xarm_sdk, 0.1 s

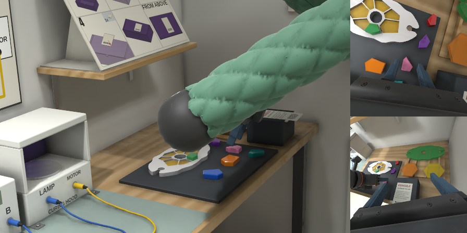R 497 -382 188, 77 24 -59, 21 -97 -11, 110. L 581 -166 49, 39 -4 -92, -10 -99 0, 46. Camera 175 1313 578, 35 -89 -29, -93 -35 -4
right.set_servo_cartesian([496.6, -381.9, 188.0, -169.2, -52.8, 3.5])
right.set_gripper_position(850)
left.set_servo_cartesian([580.8, -166.0, 49.0, 179.9, -23.0, -5.9])
left.set_gripper_position(358)

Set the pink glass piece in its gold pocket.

right.set_servo_cartesian([496.5, -382.3, 187.8, -169.2, -52.8, 3.6])
left.set_servo_cartesian([580.2, -165.9, 46.3, 179.9, -23.2, -5.9])
